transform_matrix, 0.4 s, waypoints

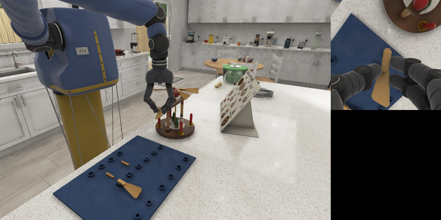R 757 -29 202, 0 0 -100, 68 73 0, 10, tips 0 -18 177, 15 14 178, -15 16 178. Base. Camera 1274 -556 530, -62 67 -42, 73 68 0
matrix: -0.731 0.682 0.001 0.757 0.682 0.731 0.005 -0.029 0.003 0.004 -1.000 0.202; gripper: 0.010; thumb: 0.000 -0.018 0.177; index: 0.015 0.014 0.178; middle: -0.015 0.016 0.178
base: 0.000 0.000 0.000

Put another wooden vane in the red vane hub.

matrix: -0.483 0.876 0.002 0.731 0.876 0.483 0.004 0.039 0.003 0.003 -1.000 0.249; gripper: 0.000; thumb: 0.000 -0.013 0.175; index: 0.015 0.011 0.176; middle: -0.015 0.012 0.177
